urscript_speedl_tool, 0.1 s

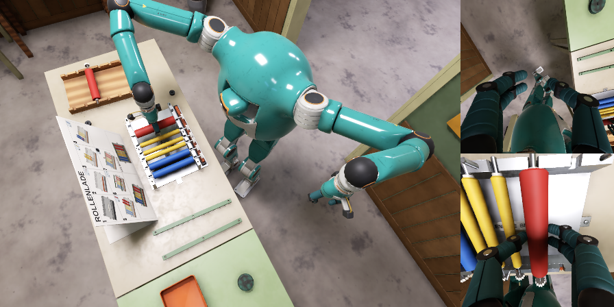R -249 1081 604, 0 100 0, -45 0 89, 29, tips 0 -23 145, 12 23 146, -12 23 147. L 339 837 232, -1 100 0, -99 -1 -11, 32, tips 0 25 145, 12 -24 147, -12 -24 147. Base. Camera 1147, 6 91 41, 100 -7 0

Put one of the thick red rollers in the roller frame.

speedl(in_tool([0.004, 0.000, 0.024, 0.00, 0.00, 0.00]), a=5) # right
rq_move(226) # right
set_thumb([0.000, 0.000, 0.000]) # right
set_index([0.000, 0.000, 0.000]) # right
set_middle([0.000, 0.000, 0.000]) # right
speedl(in_tool([0.000, 0.000, 0.000, 0.00, 0.00, 0.00]), a=5) # left
rq_move(191) # left
set_thumb([0.000, 0.000, 0.000]) # left
set_index([0.000, 0.000, 0.000]) # left
set_middle([0.000, 0.000, 0.000]) # left
set_base([0.000, 0.000, 0.00])
